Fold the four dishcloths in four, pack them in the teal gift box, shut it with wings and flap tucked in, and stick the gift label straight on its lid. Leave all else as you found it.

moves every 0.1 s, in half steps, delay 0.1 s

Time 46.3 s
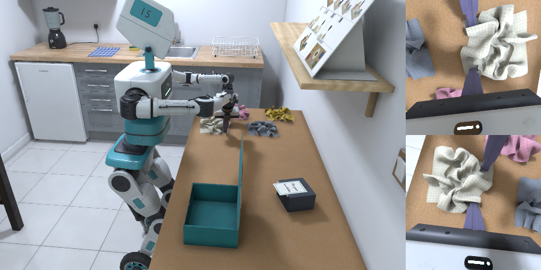C527 R536713677499594534600500504000e506637586 L540713708500600490400500500000e477659754

R502484501 L500484500
R500482500500500500515 L500482500500502500515
R500482500 L500482500
R500484500500500500529 L500484500504500500529
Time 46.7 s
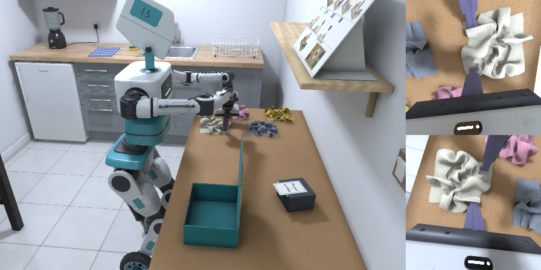C527 R536709677499594534600500505000e506635586 L540710709500600490400500501000e477659754

R501486498 L500486500510500499500
R499486497500500500526 L501488498512500500540e521496492
R499490497 L501490498512500500530e518490497
R499492497 L500490500509500501500e513490498
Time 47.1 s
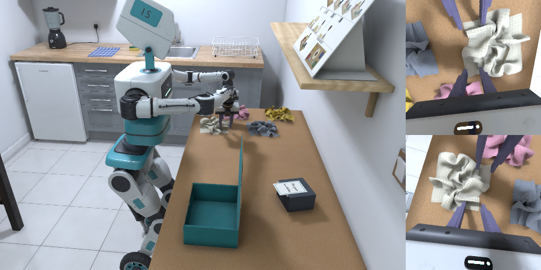C527 R536706676499594534600500504045e506634585 L540707708500600497400500501044e480658753

hold
hold
hold
hold
R499506502500500500496 L503504502500492500497
